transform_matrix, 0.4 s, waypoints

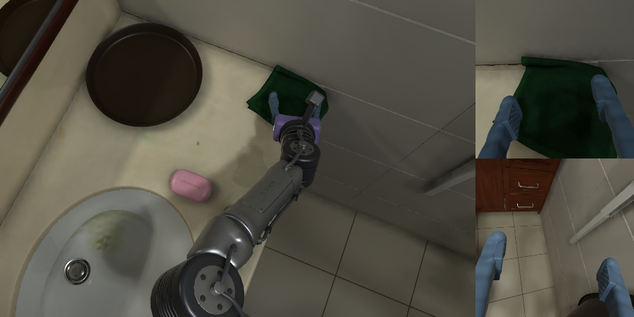R 395 -72 151, 37 65 -66, 91 -39 12, 100. L 614 532 59, 79 23 -57, 27 -96 0, 79. Camera 189 517 933, 29 9 -95, 38 -93 3
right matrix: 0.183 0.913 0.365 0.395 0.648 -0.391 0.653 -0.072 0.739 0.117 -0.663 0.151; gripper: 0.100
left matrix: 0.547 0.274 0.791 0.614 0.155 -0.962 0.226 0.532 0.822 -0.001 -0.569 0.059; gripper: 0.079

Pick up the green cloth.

right matrix: 0.183 0.913 0.365 0.395 0.648 -0.391 0.653 -0.071 0.739 0.117 -0.663 0.151
left matrix: 0.542 0.275 0.794 0.629 0.155 -0.961 0.228 0.537 0.826 0.000 -0.563 0.018; gripper: 0.048
